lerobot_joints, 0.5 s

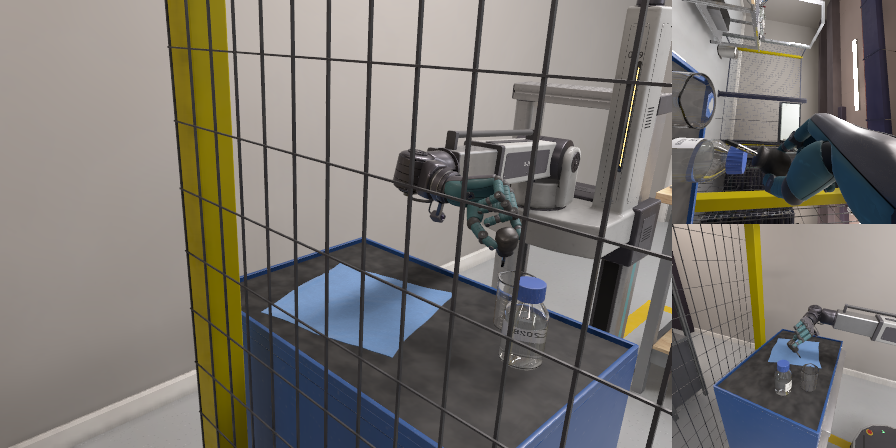R joints -6 96 148 82 -84 -137, 691 289 202, 50 74 -45, -64 67 38, 11, tips 21 24 123, 21 70 124, 6 29 87, -8 26 68, -19 29 65. Torso joints 650. Camera 1462 731 519, -63 -70 -34, -75 67 1
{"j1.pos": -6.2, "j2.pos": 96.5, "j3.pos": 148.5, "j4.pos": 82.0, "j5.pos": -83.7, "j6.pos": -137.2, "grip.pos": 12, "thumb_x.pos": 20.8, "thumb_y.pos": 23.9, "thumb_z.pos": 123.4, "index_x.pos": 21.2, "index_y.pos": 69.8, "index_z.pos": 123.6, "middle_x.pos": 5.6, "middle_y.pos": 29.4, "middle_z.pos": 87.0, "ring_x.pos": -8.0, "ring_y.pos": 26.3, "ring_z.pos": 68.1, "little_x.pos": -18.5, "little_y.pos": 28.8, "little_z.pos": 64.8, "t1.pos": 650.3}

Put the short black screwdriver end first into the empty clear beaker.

{"j1.pos": -6.3, "j2.pos": 94.1, "j3.pos": 128.2, "j4.pos": 91.6, "j5.pos": -93.3, "j6.pos": -154.3, "grip.pos": 0, "thumb_x.pos": 21.2, "thumb_y.pos": 31.3, "thumb_z.pos": 121.7, "index_x.pos": 20.9, "index_y.pos": 62.8, "index_z.pos": 122.8, "middle_x.pos": 5.7, "middle_y.pos": 28.9, "middle_z.pos": 87.3, "ring_x.pos": -8.6, "ring_y.pos": 26.1, "ring_z.pos": 68.5, "little_x.pos": -16.5, "little_y.pos": 28.6, "little_z.pos": 63.9, "t1.pos": 650.3}
